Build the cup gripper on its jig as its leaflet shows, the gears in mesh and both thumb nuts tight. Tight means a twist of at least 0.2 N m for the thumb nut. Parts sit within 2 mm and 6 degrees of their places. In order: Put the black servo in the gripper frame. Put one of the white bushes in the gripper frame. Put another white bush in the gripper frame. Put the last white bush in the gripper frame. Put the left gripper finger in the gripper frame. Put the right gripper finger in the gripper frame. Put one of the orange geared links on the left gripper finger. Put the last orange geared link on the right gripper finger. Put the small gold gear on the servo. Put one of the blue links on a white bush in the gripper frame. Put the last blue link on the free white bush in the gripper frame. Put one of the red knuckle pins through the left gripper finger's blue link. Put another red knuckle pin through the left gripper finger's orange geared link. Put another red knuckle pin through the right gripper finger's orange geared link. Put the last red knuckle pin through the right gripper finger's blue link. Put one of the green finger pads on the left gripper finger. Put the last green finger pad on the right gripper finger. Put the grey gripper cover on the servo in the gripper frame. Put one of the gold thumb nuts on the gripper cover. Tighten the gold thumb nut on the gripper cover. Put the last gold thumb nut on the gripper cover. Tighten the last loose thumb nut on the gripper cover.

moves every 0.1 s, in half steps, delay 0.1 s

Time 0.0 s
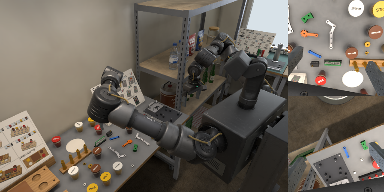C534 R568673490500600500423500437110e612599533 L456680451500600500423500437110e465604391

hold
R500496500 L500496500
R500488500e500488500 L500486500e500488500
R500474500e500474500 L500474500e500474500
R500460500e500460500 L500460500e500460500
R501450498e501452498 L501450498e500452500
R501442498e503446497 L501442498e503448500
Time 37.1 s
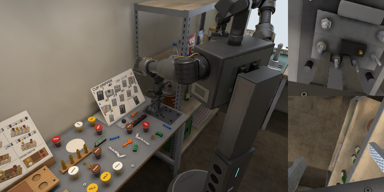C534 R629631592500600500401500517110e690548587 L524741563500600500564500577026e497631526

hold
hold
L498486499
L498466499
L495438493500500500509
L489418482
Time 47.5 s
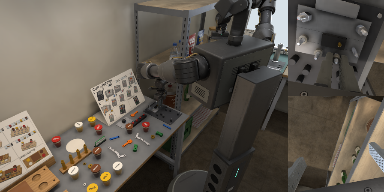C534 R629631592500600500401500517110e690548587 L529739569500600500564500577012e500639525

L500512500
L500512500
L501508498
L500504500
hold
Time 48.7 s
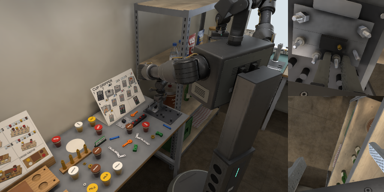C534 R629631592500600500401500517110e690548587 L529741569500600500564500577018e501640525

L495448496500500500509
L486422480500496500500
L473412458500490500500e432444475
L448430425500486500500
L431458400498484499500
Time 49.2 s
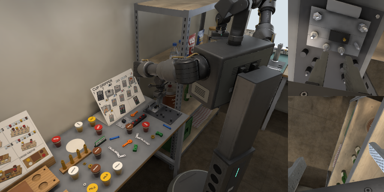C534 R629631592500600500401500517110e690548587 L527728565500600501562500579027e493632523

L420484382498482499500
L417492379498482499500
L419500378498482499500
L420500376497482500500
L423500379499482502500
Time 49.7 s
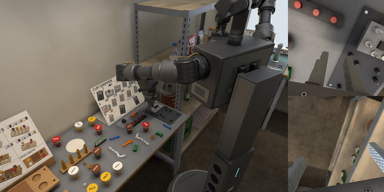C534 R629631592500600500401500517110e690548587 L507722536500600501548499588027e466629493

L423500382500482500500e441480371
L420500382500482500500
L419500380498484499500
L420500379498484499500
L422500380500482500500
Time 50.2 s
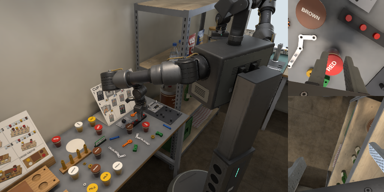C534 R629631592500600500401500517110e690548587 L490722510500600500536500593027e456625467

L420500382500482500500
L420500382500482500500
L419500380500482500500
L422500380500482500500
L420500382500482500500
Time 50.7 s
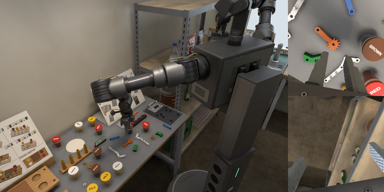C534 R629631592500600500401500517110e690548587 L468722478500600500520500598027e456615427

L420500382500482500500
L420500382500482500500
L420498382500482500500
L420500382499482502500
L420500382499484502500
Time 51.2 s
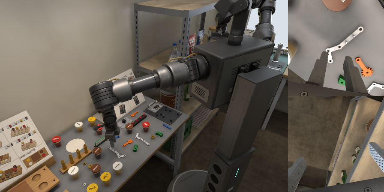C534 R629631592500600500401500517110e690548587 L451722452501600500507500600027e461608411

L420500382500484500500
L420500379500482500500
L420504382500482500500
L423508387499482502500
L431518397499484502500
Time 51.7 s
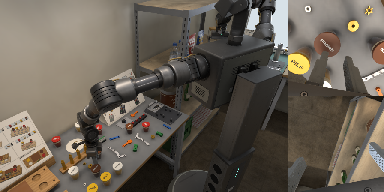C534 R629631592500600500401500517110e690548587 L431723423501600500492500600027e465604404

L444528416500486503500
L463538446
L483540474500494500500
L495528493
hold
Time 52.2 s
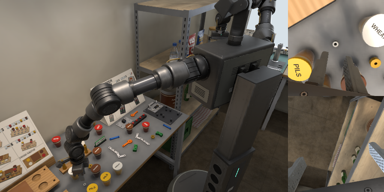C534 R629631591500600500401500517110e690548587 L419731404501600500482500598027e462613411

hold
hold
L500520500
L500542500
L500562500
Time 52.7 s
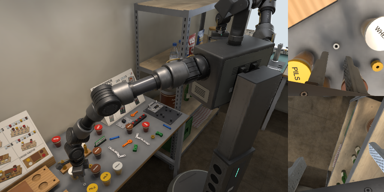C534 R629631592500600500401500517110e690548587 L419732404500600500481500598027e462614411

L498562499
L500552500
L500534500
L500520500
L500512500
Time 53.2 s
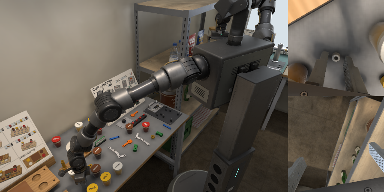C534 R629631592500600500401500517110e690548587 L419745404501600500482500598027e462627417

L500506500
L500502500
hold
L500500500499500502479
hold
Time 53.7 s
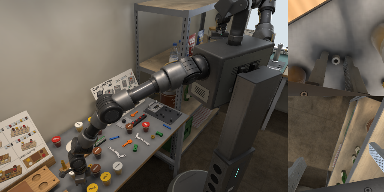C534 R629631592500600500401500517110e690548587 L419747404500600500482500598027e462629418

hold
hold
hold
hold
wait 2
L500476500
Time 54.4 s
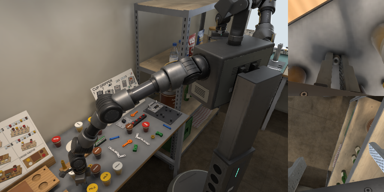C534 R629631592500600500401500517110e690548587 L419747404500600500482500598013e462628418

L502446501
L505408507
L514392520
L536404553501498498500
L558432588
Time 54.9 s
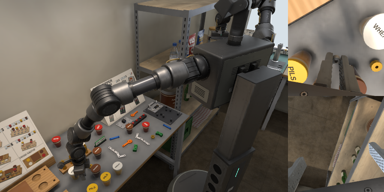C534 R629631592500600500401500517110e690548587 L422727409499600500481500598013e463608407

L571464613500498497500
L576482623500496497500
L577494624
L579498623501496498500
L578500620
